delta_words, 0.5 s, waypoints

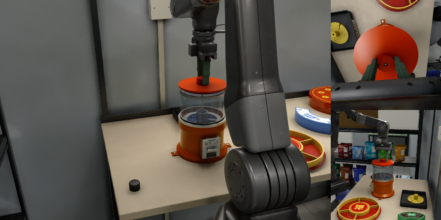R 111 304 989, 0 100 0, 21 0 -98, 39. Camera 1364, -1 38 92, 100 3 0

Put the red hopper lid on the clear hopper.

R down 13 close 39
